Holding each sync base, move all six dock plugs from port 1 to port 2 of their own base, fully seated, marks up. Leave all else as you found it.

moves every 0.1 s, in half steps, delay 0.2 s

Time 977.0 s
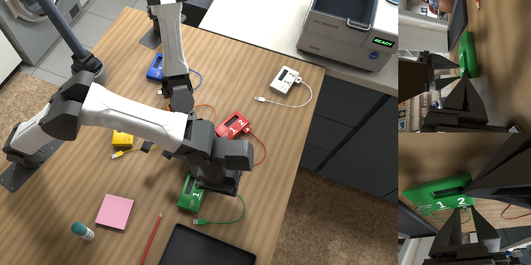C561 R512697319528596491529500596026 L503694324544539419484592535000

R501416502499500492500 L499516509508500499500
R491376504 L496500510506500498500
R477340507 L494474511501500497500
R449326512498502494500 L491456515500498500500
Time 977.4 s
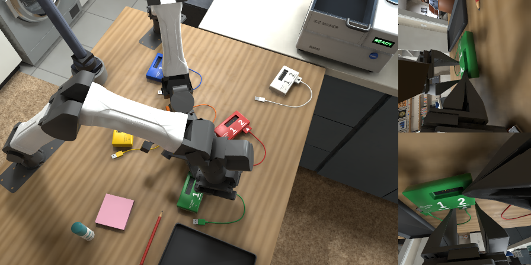C561 R511696319528596491529500596042 L503694324544539419483592535000

R419334518499502498500 L490442517
R396360521498504501500 L490420502499494503500
R385388521497504499500 L491410484500490504500
R365422523 L489426474506486508500
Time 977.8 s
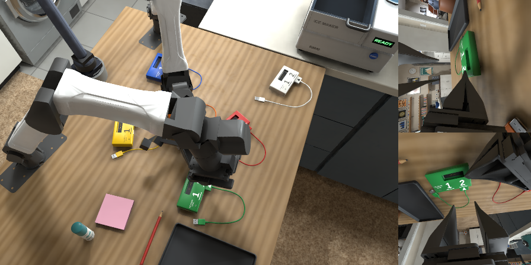C561 R507676320532594491529500596042 L502691325544539419483592535000

R352448524 L489448468513484512500
R347464522 L491486473521482513500
R347474522497504503500 L492526486530480516500
R359484521 L494542490535480516500
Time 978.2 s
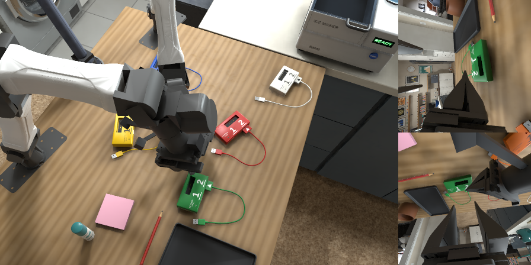C561 R490664323532594491530499596042 L500683321545542421480591536000

R378492518 L494548492535478516500
R408502514 L494554490534480514500
R429512516499502503500 L498556496533478512500
R446514526 L513552501527476508500
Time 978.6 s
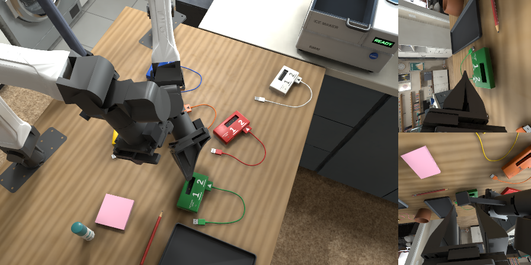C561 R471662325533594487531502595041 L497682317546551427473586544000

R461512536 L532542504519474505500
hold
hold
L540512499
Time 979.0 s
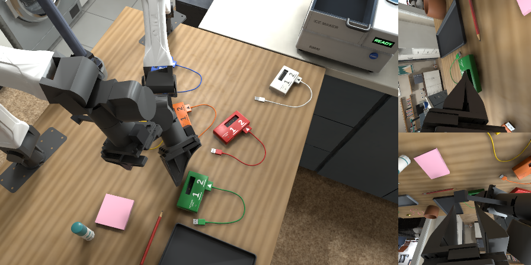C561 R467663322534592481533507594042 L493687317543563435468578554000

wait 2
L538526497498492501500
L545542499496496502500
L548560502498498501500
L551578509501496502500
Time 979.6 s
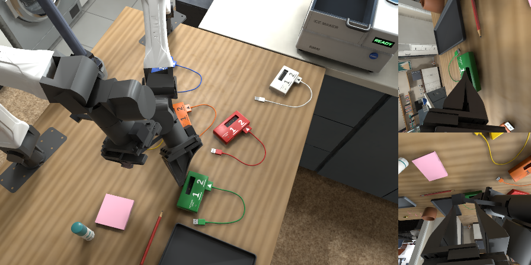C561 R466663324533593483532506595042 L494688317546563438466577554000

L545596525512494502500
L531608539522496502500
L525592535524498501500
L534584531528496499500
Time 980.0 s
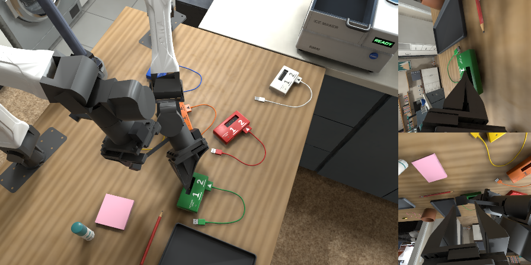C561 R465663325532593485531504595042 L499693317545563437465578552000

L553584530529496501500
L569586526
L584588526529496503500
L592590525
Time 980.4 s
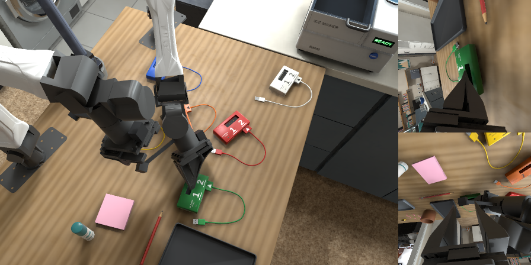C561 R465663326532594486531504595042 L502694316546563437465578552000

L590592526
L580594528528500506500
L563588526
L540566518
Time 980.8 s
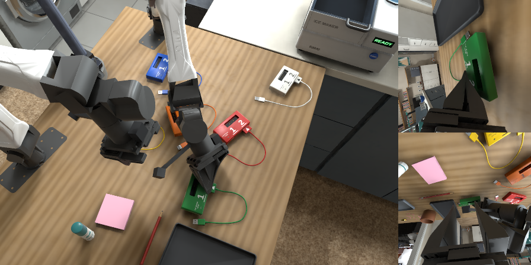C561 R465663326532594486531504595042 L514695314548563439464578551000

L516542507515508505500
L506514498506506504500
L500448485493502499500
L496384474481500495500
